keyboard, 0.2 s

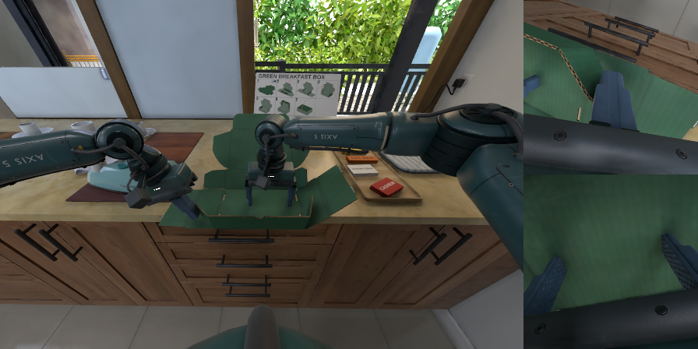R 23 352 357, 0 100 0, -100 0 2, 100. L -164 320 286, 37 93 3, -93 37 1, 0. Base. Head 0 36. Camera 1267, 0 59 81, 100 0 0

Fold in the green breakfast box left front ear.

L> d17 r7 w13 k1 q2
